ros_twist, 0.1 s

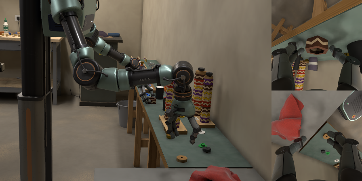R 533 -380 139, 9 13 -99, -76 65 1, 57, tips 0 -38 145, 12 36 147, -12 36 146. L 419 521 23, 52 -24 -82, 42 91 0, 70, tips 0 44 145, 12 -43 146, -12 -43 146. Base. Camera 400 -1578 594, -3 97 -24, 100 5 5

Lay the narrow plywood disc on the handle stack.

right_twist: {linear: {x: 0.022, y: 0.194, z: -0.130}, angular: {x: -0.21, y: 0.06, z: 0.13}}
right_gripper: {position: 0.057}
right_thumb: {thumb_x: 0.000, thumb_y: 0.000, thumb_z: 0.000}
right_index: {index_x: 0.000, index_y: 0.000, index_z: 0.000}
right_middle: {middle_x: 0.000, middle_y: 0.000, middle_z: 0.000}
left_twist: {linear: {x: 0.000, y: 0.003, z: -0.002}, angular: {x: 0.00, y: 0.00, z: 0.00}}
left_gripper: {position: 0.071}
left_thumb: {thumb_x: 0.000, thumb_y: 0.000, thumb_z: 0.000}
left_index: {index_x: 0.000, index_y: 0.000, index_z: 0.000}
left_middle: {middle_x: 0.000, middle_y: 0.000, middle_z: 0.000}
cmd_vel: {linear: {x: 0.000, y: 0.000}, angular: {z: 0.00}}
